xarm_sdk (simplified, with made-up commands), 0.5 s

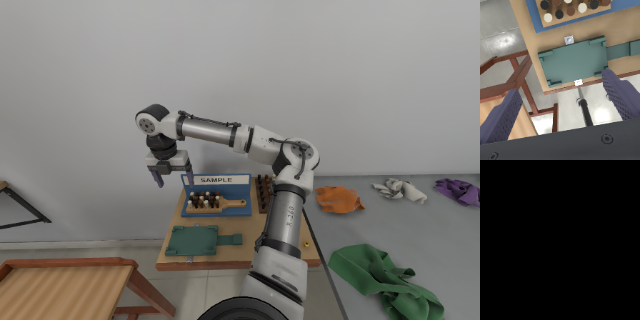R 630 234 262, -1 0 -100, 4 -100 0, 93. Base. Camera 257 4 648, 80 3 -60, 4 -100 0
arm.set_servo_cartesian([629.6, 234.0, 261.6, 179.8, 0.3, 2.2])
arm.set_gripper_position(719)
base.move(0.0, 0.0, 0.0)

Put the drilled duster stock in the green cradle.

arm.set_servo_cartesian([748.1, 211.5, 236.1, 179.6, -0.2, 2.9])
